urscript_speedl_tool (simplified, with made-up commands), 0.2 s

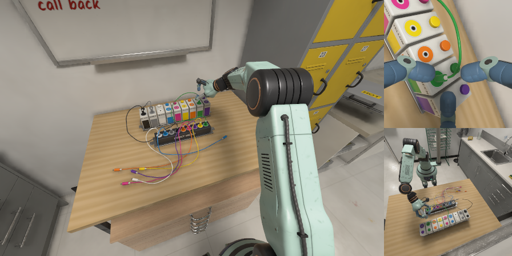R 42 447 743, -55 63 54, 55 -22 81, 30, tips 0 -23 133, 20 12 133, -20 11 132. Base. Camera 647, 0 70 72, 100 0 0

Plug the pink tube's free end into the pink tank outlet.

speedl(in_tool([0.126, -0.209, -0.102, 0.35, -0.17, -1.52]), a=5)
rq_move(200)
set_thumb([0.000, 0.000, 0.000])
set_index([0.000, 0.000, 0.000])
set_middle([0.000, 0.000, 0.000])
set_base([0.000, 0.000, 0.00])
